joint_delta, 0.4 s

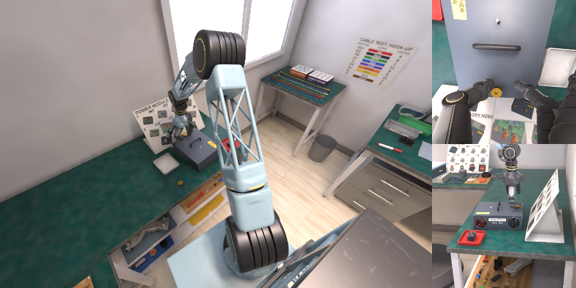R joints 20 42 15 95 -14 45 -100, 762 -106 122, 0 0 -100, -22 98 0, 38, tips 0 -32 176, 30 125 156, 0 30 178, -30 125 157. Torso joints 480. Camera 8 159 862, 57 -38 -73, -55 -84 0

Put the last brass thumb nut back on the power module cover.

R500435515580514485515499t500499500i500500500m500500500
